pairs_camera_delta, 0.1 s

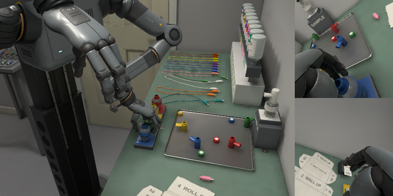R -89 -34 478, 4 84 53, 79 30 -53, 96, tips 17 -13 122, 29 106 123, 6 107 125, -18 107 121. L -8 125 1039, 4 84 54, -100 2 5, 53, tips 17 -12 124, 27 -81 125, 6 -81 125, -13 -40 67. Base. Camera 729, -4 -85 -53

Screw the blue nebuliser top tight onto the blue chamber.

R: position x=+0 y=+0 z=+0 | L: position x=-1 y=+0 z=+0 rotation rx=+0.0 ry=+0.1 rz=+0.1 grip=-5 thumb thumb_x=+0 thumb_y=-3 thumb_z=+0 index index_x=+0 index_y=+4 index_z=+0 middle middle_x=+0 middle_y=+4 middle_z=+0 ring ring_x=+0 ring_y=+0 ring_z=+0 | base forward=+0 left=+0 turn_left=+0.0
